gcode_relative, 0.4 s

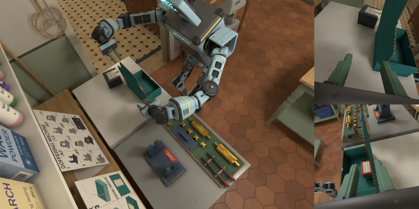R 601 -143 265, -1 87 -50, 100 1 -1, 30. L 658 202 189, 1 -87 -49, -100 0 -1, 52. Base. Camera 877 752 1108, -26 -45 -85, -78 62 -9

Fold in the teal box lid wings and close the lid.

T1 G91 G1 X2.2 Y32.8 Z-18.1 A0.0 B0.0 C-0.5 S21.8
T2 G91 G1 X-0.6 Y-12.4 Z-5.0
